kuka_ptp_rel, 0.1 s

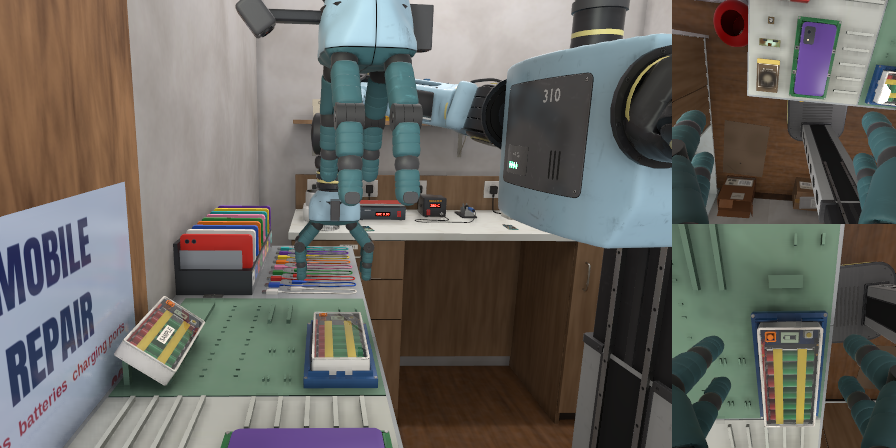R joints 107 48 -115 126 -87 74 80, 375 -150 118, 0 0 -100, -100 10 0, 89, tips 18 -52 131, 19 52 131, -19 53 131, -19 -52 131. L joints 119 62 -93 113 -68 105 -37, 402 250 315, 0 0 -100, 0 -100 0, 112, tips 19 66 131, 19 -66 131, -19 -66 131, -19 66 131. Torso joints 787. Base. Camera 467 617 351, -12 -97 -20, -99 12 1

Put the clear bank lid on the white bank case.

R: PTP_REL {A1 0.40, A2 1.30, A3 0.09, A4 0.42, A5 0.19, A6 0.59, A7 -0.84}
R: GRIP(89.4)
